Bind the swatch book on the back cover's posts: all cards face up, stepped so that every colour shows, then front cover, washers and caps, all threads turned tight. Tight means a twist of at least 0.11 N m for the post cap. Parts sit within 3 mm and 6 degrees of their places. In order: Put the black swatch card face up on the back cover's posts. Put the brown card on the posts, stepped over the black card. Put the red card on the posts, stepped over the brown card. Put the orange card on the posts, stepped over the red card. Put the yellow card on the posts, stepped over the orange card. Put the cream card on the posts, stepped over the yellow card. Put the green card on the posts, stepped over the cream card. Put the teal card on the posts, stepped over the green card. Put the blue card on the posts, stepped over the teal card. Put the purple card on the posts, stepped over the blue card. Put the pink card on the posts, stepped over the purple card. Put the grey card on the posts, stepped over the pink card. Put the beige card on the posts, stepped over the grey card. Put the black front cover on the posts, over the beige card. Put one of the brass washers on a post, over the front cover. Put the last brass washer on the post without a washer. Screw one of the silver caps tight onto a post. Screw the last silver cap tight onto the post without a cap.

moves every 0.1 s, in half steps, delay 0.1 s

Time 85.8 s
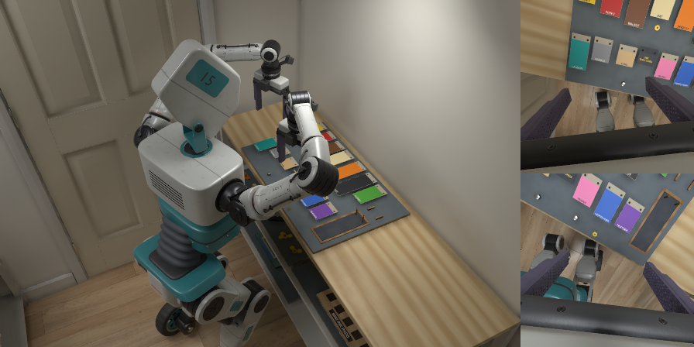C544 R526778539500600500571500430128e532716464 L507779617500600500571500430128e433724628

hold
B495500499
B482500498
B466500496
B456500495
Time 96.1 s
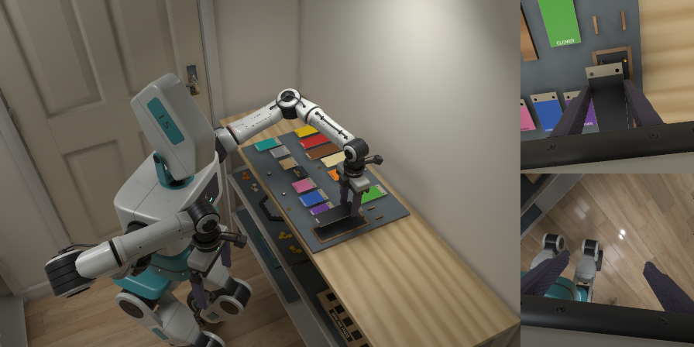C544 R465778429500600500460500408128e398716396 L570821532500600501542501409057e522747589

L496502491
hold
hold
L523506511
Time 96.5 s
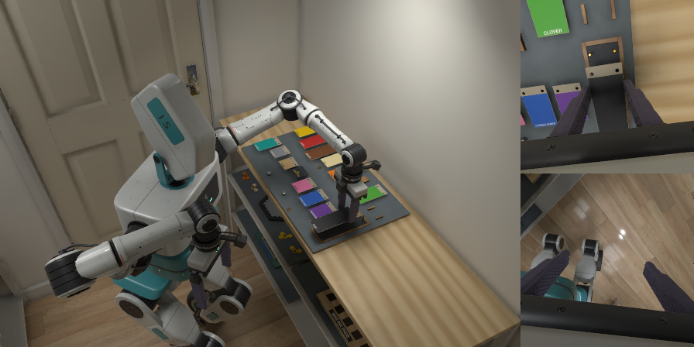C544 R465778430500600500461500408128e398716396 L568822528500600500542500409057e523747588

L541512519
L533512515
L516508505
L506506501
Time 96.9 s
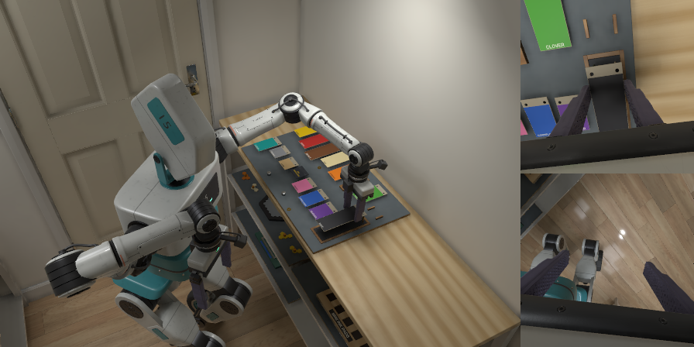C544 R465778430500600500460500408128e398716396 L574824531499600500542500409057e524749586

L501514502
L500528500
L500538500
L500538500
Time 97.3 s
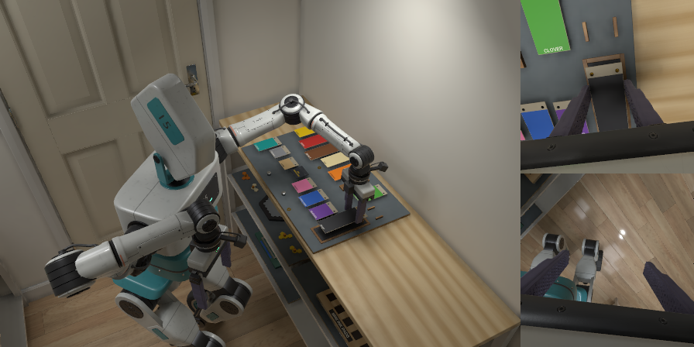C544 R465778430500600500460500408128e398716396 L575828531500600500542500409057e525752586

L500532500500500500510
L500516500500500500504
hold
L500500500
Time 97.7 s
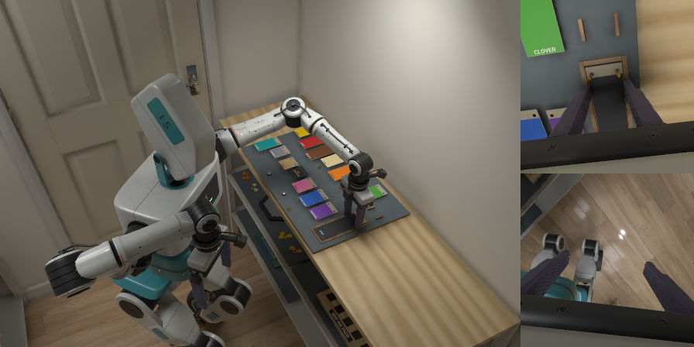C544 R465778430500600500460500408128e398716396 L575834531500600500542501409060e525753586

hold
hold
hold
hold
L498464501e494480502
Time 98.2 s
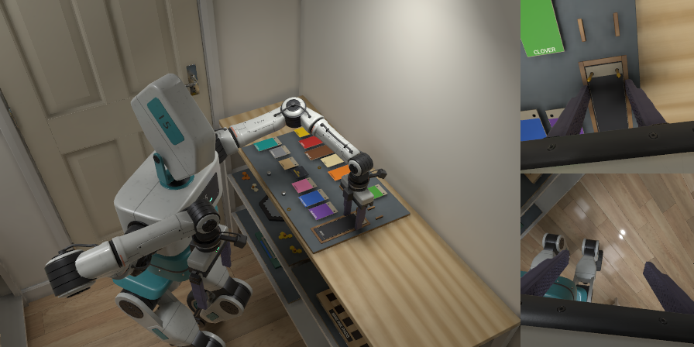C544 R465778430500600500460500408128e398716396 L575834531500600500542500409061e525754586

L499432508e489470508
L498438544e481480534
L497466584e471494561
L496488605e463504575
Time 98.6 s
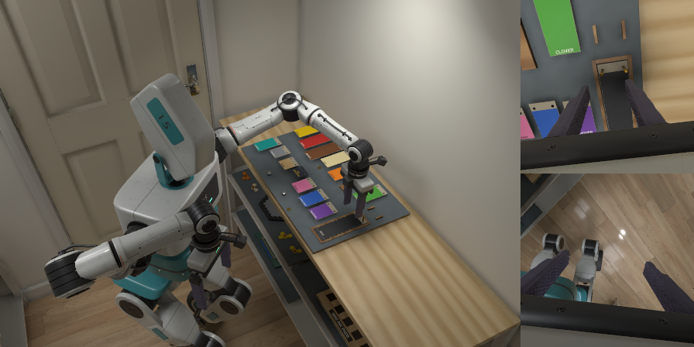C544 R465778429500600500460500408128e398716396 L574823538500600500542500409061e523749589

L494498609
L492500610
L494500609
L494500609
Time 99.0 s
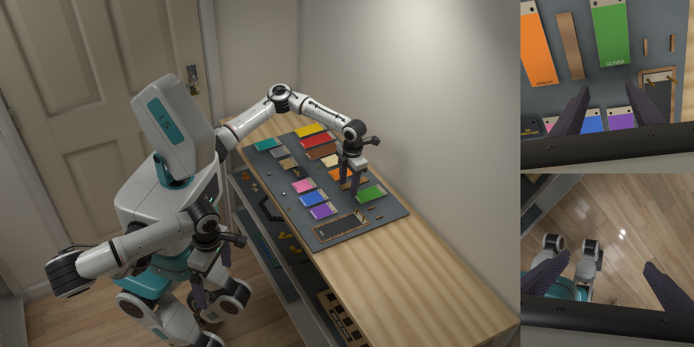C544 R465778430500600500460500408128e398716396 L573822562500600500541500409061e514752606

L495500611
L495500611e459520545
L495500611e460518540
L495500611e463522535
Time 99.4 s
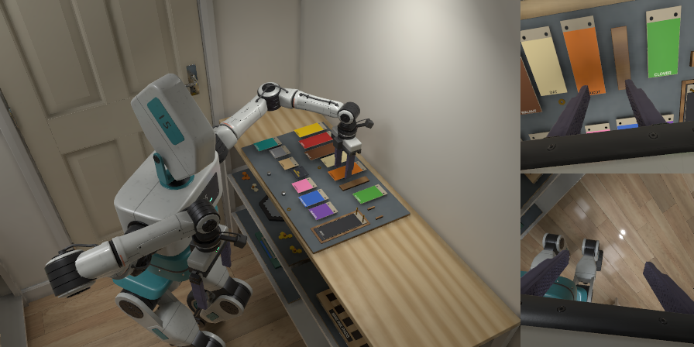C544 R465778430500600500460500408128e398716396 L572822589500600500541500409061e503759620

L492500610e467524529
L494500609e472520523
L495502608e476516518
L495508608
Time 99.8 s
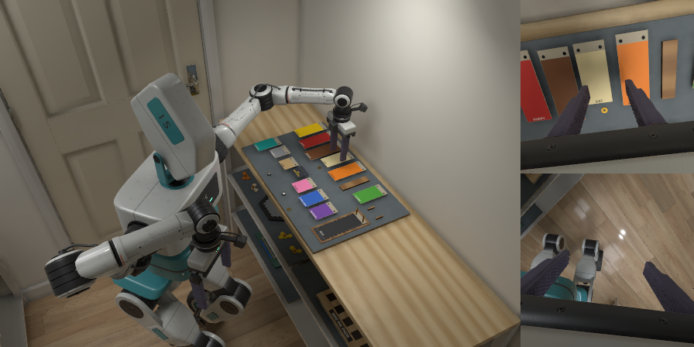C544 R465778430500600500460500408128e398716396 L570822613500600499541500409061e497763625

L495516601
L495528578
L498532551
L500522527
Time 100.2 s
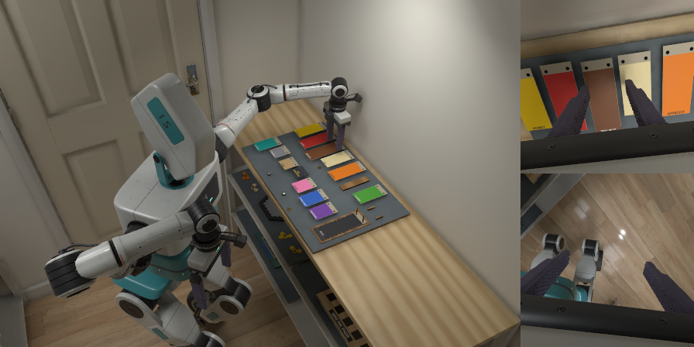C544 R465778430500600500460500408128e398716396 L569826630500600500541500409061e495765627

hold
hold
hold
L499512498
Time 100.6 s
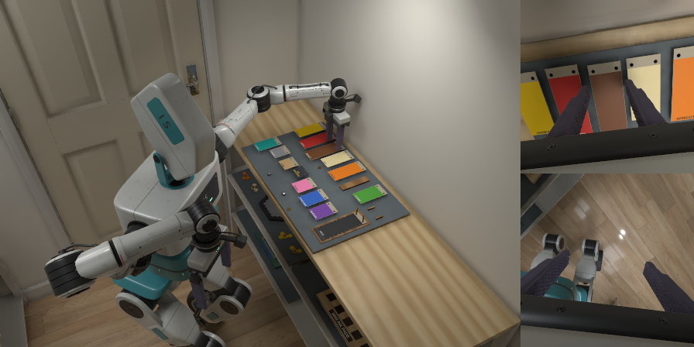C544 R465778430500600500460500408128e398716396 L569828632500600500541500409061e495766627

L497524500
L498524501
L500516500
L500508500
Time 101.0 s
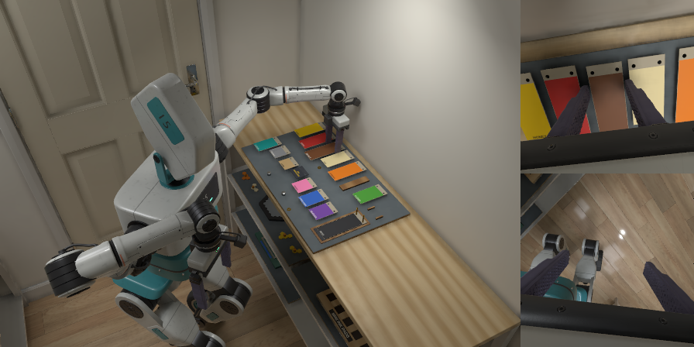C544 R465778430500600500460500408128e398716396 L569832632500600500542501409061e494767627

hold
hold
L500500500500500500495
hold
L502500499500500500495
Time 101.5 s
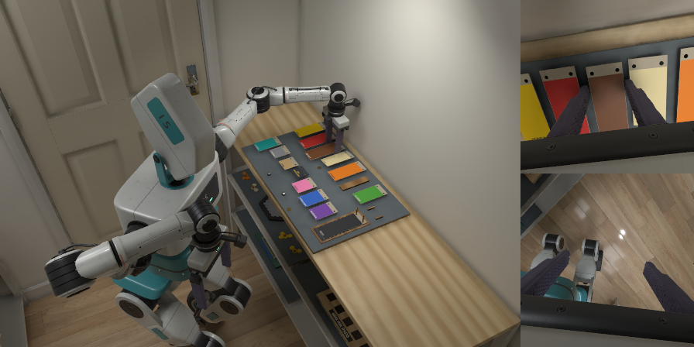C544 R465778430500600500460500408128e398716396 L569833632500600500542500409061e494767627

L502500499500500500495
hold
L500500500500500500495
L500500500500500500504
hold
L500498500
L500492500
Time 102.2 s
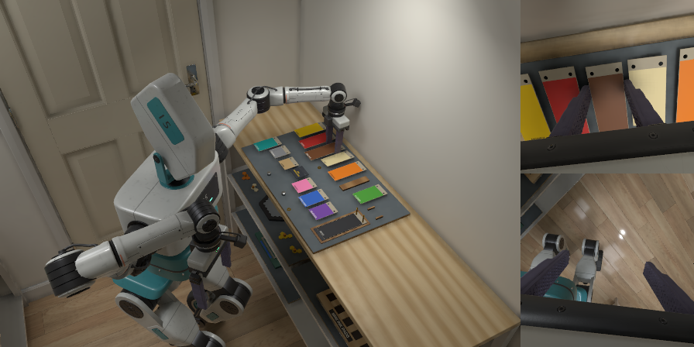C544 R465778430500600500460500408128e398716396 L569833632500600500541500409057e494767627

L499480496
L500458480
L499442458
L500454430
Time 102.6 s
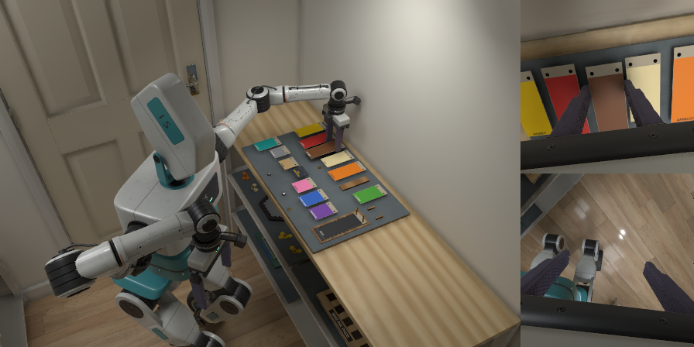C544 R465778430500600500460500408128e398716396 L569826629500600500542500409057e494766627

L500478406
L500492396
L500498396
L500500396
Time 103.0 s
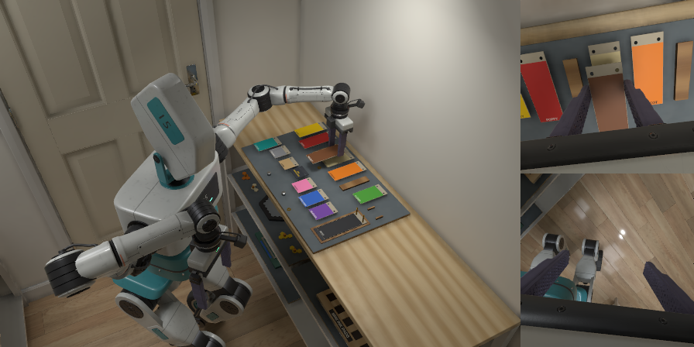C544 R465778430500600500460500408128e398716396 L569821611500600501542501409057e496764626

L500500393
L500502393e528476474
L500502396e532474469
L501498397e534476465
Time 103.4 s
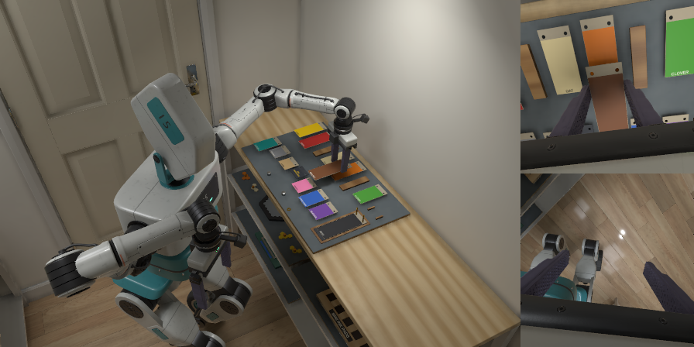C544 R465778430500600500460500408128e398716396 L569822588500600501542501409057e502761621

L500500396e536480461
L502500394e537478455
L502500394e538478450
L500500396e537480445
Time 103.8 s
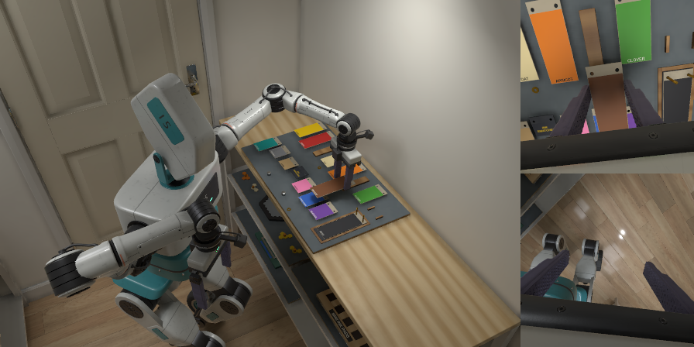C544 R465778430500600500460500408128e398716396 L569821562500600501542501409057e513754608

L500500396e536478438
L501500397
L500502403
L501506420
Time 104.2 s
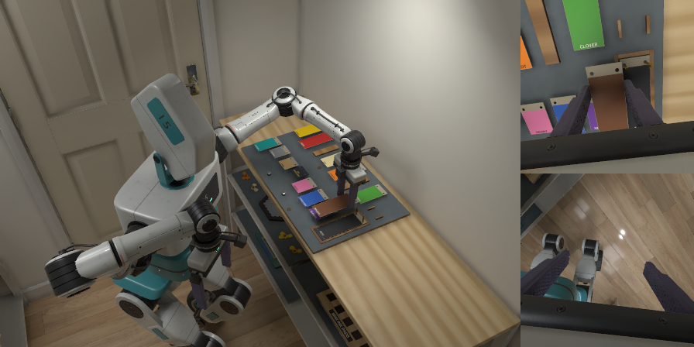C544 R465778430500600500460500408128e398716396 L569821542500600501542501409057e520751597

L500508440
L500504470
hold
L500500500
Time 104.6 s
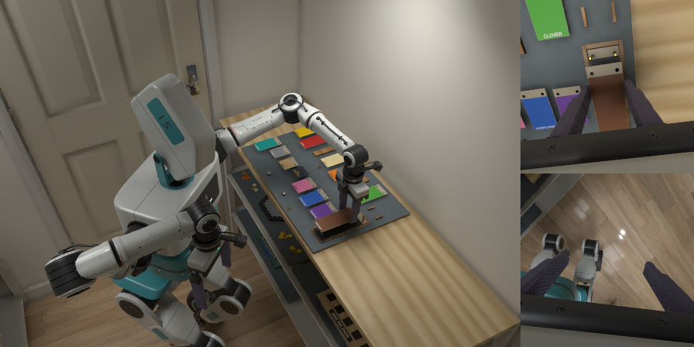C544 R465778429500600500460500408128e398716396 L569823529500600501542501409057e524750588

hold
L503500500
L519500509
L531500515
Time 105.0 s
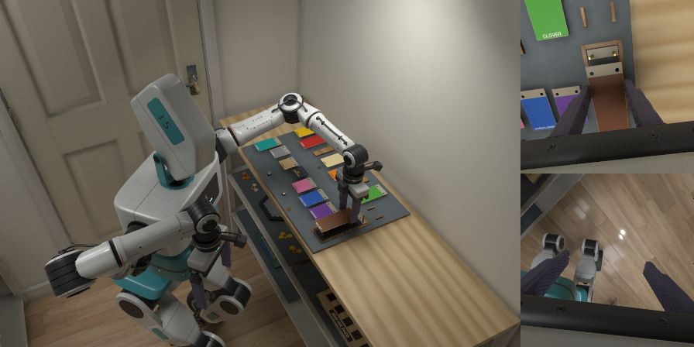C544 R465778430500600500460500408128e398716396 L570823529500600500541500409057e524751587

L524504512
L512506506
L504510502
L500514500
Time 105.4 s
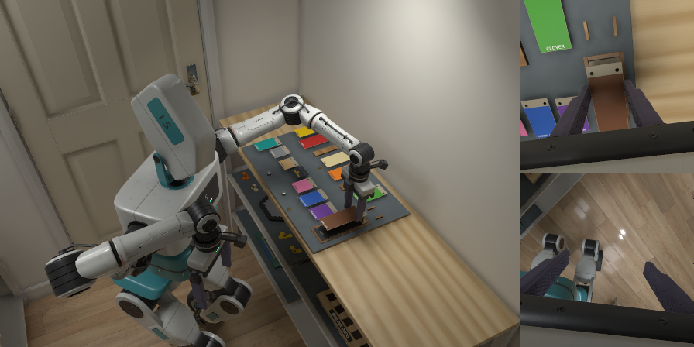C544 R465778430500600500460500408128e398716396 L574823531500600500542500409057e525751587

L500526500e502504499
L500536500e501508502
L500536500e503512500
L500532500499500498510e503510500
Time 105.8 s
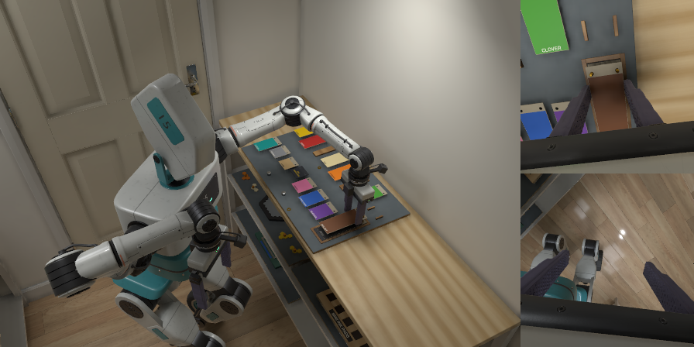C544 R465778430500600500461500408128e398716396 L574829531500600500541501409057e525753586

L500518500500500500508
hold
hold
hold
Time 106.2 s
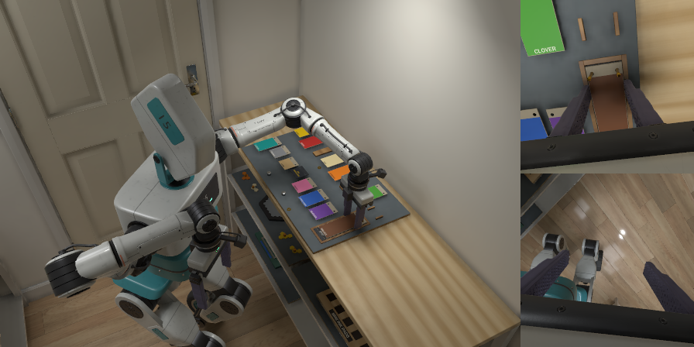C544 R465778430500600500460500408128e398716396 L574833531500600500541501409057e525754586

hold
hold
hold
L501466502
L499436508
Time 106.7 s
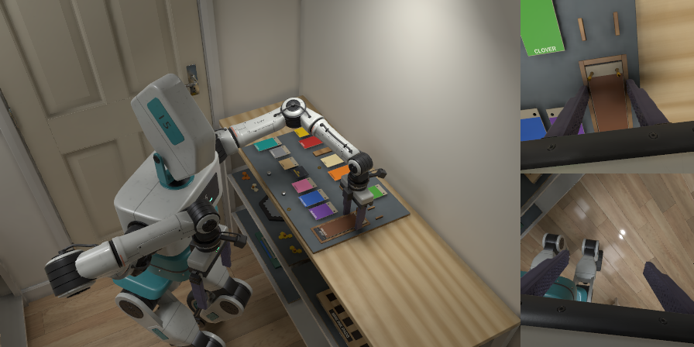C544 R465778430500600500460500408128e398716396 L574832531500600501541501409065e525753586

L495442541
L491468579
L491488599
L489496603e459510575
